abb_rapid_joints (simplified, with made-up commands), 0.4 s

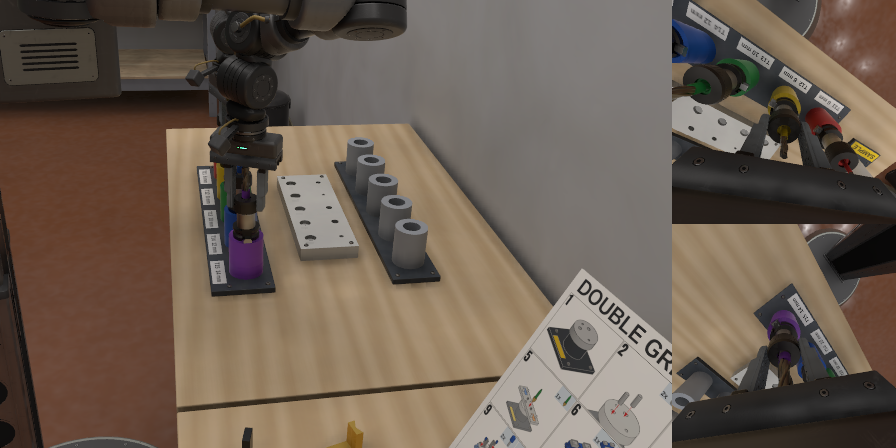R joints 87 7 -118 127 -68 -18 148, 329 -95 150, -1 0 -100, -86 51 1, 40. L joints 94 24 -127 127 -58 -18 -163, 372 202 151, 0 0 -100, -19 98 0, 40. Torso joints 931. Base. Camera 42 -1226 738, 33 82 -47, 94 -34 6
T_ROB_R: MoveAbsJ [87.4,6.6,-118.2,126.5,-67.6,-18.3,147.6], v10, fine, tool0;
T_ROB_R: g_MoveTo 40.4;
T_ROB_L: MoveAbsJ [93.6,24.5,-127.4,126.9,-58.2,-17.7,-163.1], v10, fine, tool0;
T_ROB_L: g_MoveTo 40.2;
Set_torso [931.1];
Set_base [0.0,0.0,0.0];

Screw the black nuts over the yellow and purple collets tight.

T_ROB_R: MoveAbsJ [87.5,6.6,-118.3,126.4,-67.5,-18.3,140.3], v10, fine, tool0;
T_ROB_R: g_MoveTo 59.4;
T_ROB_L: MoveAbsJ [93.4,24.6,-127.1,126.8,-58.5,-17.7,-155.6], v10, fine, tool0;
T_ROB_L: g_MoveTo 59.2;
Set_base [0.1,0.0,0.0];
